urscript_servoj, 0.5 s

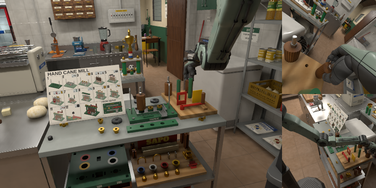R joints 51 40 53 12 -58 -21, 594 -538 85, -1 0 -100, 84 -54 -1, 41, tips 20 26 148, 31 85 150, 8 86 150, -13 48 74. Torso joints 834. Camera -122 492 515, 71 -59 -39, -66 -75 -5
servoj([0.8821, 0.6956, 0.9215, 0.2165, -1.0110, -0.3730])
rq_move(165)
set_thumb([0.020, 0.026, 0.148])
set_index([0.031, 0.085, 0.150])
set_middle([0.008, 0.086, 0.150])
set_ring([-0.013, 0.048, 0.074])
set_torso([0.834])

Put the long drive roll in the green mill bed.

servoj([0.8731, 0.6860, 1.1019, 0.1927, -1.1757, -0.3243])
rq_move(197)
set_thumb([0.023, 0.056, 0.140])
set_index([0.029, 0.070, 0.146])
set_middle([0.007, 0.070, 0.145])
set_ring([-0.013, 0.050, 0.069])
